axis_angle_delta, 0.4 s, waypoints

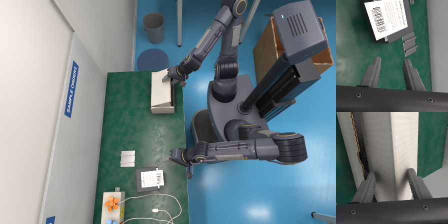R 406 -206 930, 58 -10 -81, 79 -14 59, 51. L 493 245 951, 70 -4 -72, 65 -39 65, 36. Base. Camera 466 361 1960, -2 -35 -94, -98 19 -5

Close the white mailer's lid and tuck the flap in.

right position: 0.0 0.0 -0.2; rotation: 0.25 0.96 -0.09 0.3; gripper: 5.0
left position: 1.7 5.2 -2.5; rotation: -0.67 0.27 0.70 16.2
base: 0.0 0.0 0.0
